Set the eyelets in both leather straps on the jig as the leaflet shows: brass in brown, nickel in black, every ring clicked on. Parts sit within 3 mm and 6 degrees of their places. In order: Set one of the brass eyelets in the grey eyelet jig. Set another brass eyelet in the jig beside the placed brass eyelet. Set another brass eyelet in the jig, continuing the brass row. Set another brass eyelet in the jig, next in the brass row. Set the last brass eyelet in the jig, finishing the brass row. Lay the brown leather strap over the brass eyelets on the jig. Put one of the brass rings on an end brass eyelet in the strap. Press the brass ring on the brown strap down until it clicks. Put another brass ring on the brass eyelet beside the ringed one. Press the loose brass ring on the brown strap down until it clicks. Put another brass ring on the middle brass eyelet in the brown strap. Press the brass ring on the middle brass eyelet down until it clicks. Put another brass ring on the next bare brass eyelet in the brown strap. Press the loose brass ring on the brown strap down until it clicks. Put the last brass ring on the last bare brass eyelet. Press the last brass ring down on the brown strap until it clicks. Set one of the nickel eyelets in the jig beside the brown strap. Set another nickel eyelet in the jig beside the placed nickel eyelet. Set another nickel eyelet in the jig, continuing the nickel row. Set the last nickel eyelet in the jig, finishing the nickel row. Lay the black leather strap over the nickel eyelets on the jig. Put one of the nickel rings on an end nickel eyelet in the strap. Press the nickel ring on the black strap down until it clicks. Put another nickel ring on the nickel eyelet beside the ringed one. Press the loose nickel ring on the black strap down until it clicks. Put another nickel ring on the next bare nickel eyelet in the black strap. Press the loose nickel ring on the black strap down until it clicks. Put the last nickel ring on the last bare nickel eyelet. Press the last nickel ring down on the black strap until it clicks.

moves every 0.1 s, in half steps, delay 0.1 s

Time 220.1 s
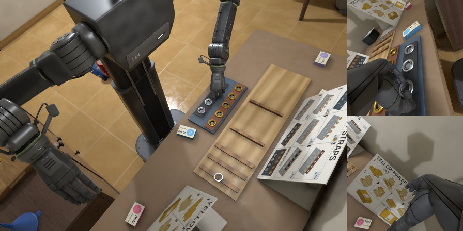C558 R421627284500600500573500432081t513490603i518589604m503590605r489590602l476588586e342614327 L506726406499600500514500599009t514476589i515446589m505464563r492466556l482467551e531641487

L503524501t499503504i498494505
L503524501502500499500t499504504
Lt499504505i498493506
Li498492506
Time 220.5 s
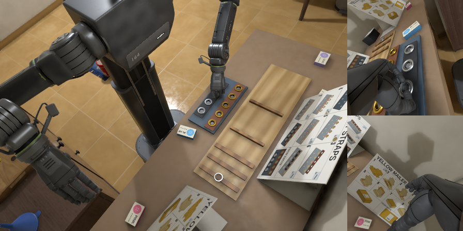C558 R421627284500600500573500432081t513490603i518589604m503590605r489590602l476588586e342614327 L506726406499600500514501599009t514477588i515446589m505464563r492466556l482467551e531641487

hold
Lt499504506i497490507
Lt499505506
L503518503t499507506i497486507
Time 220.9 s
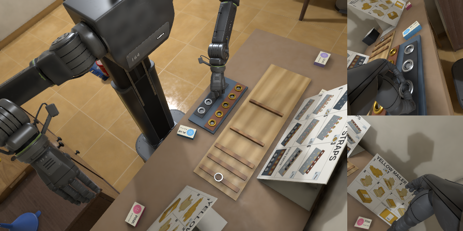C558 R421627284500600500573500432081t513490603i518589604m503590605r489590602l476588586e342614327 L506726406499600500514500599009t514477589i515446589m505464563r492466556l482467551e531641487

L503506503t499508506i497485507
L503494503t500509505i497484506
L503482501t500510505i497483506
L503462492t499513503i497482503
